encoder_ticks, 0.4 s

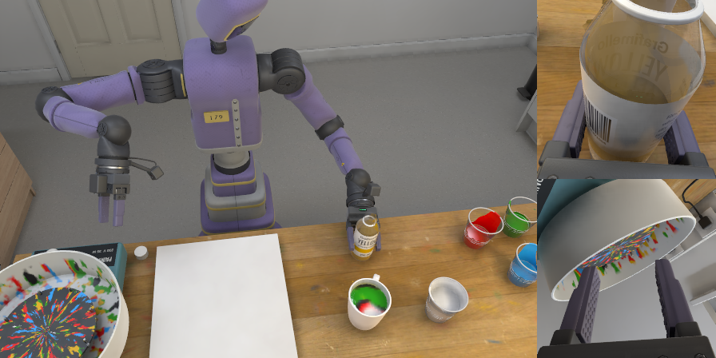R joints 108 72 -88 126 -122 80 -78, 423 -246 207, 69 -15 -70, 56 73 39, 43. L joints 1 33 11 100 -113 21 -34, 452 298 53, 97 -14 -18, -14 -99 0, 50. Torso joints 280. Camera 968 26 882, -67 6 -74, 11 99 -1
3281,2871,1046,3483,663,2953,1157,43,2056,2420,2168,3186,763,2283,1666,50,280

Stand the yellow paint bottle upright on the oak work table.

3281,2871,1045,3483,663,2953,1156,43,2056,2420,2168,3187,763,2283,1666,68,280
